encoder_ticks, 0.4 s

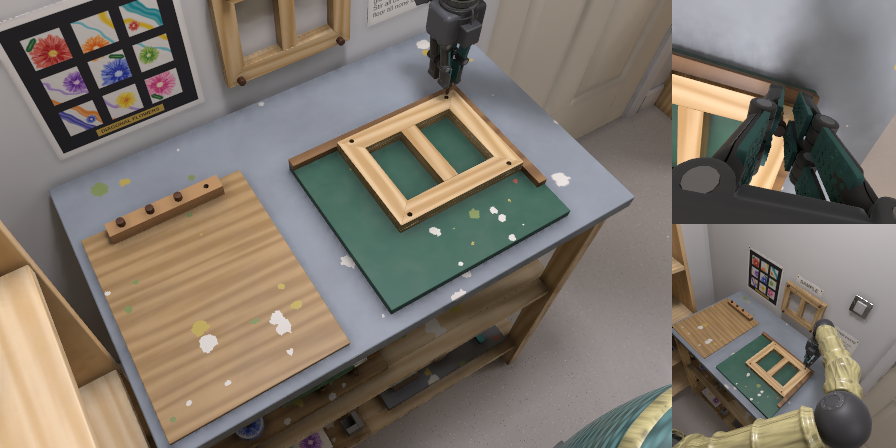R joints 144 42 22 99 -53 -65 35, 744 -397 94, 0 0 -100, -18 -98 0, 12. Torso joints 480. Base. Camera 232 304 890, 41 -36 -84, -66 -75 0
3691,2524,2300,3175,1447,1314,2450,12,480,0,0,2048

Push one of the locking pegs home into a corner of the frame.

3682,2524,2294,3180,1442,1328,2452,0,480,0,0,2048
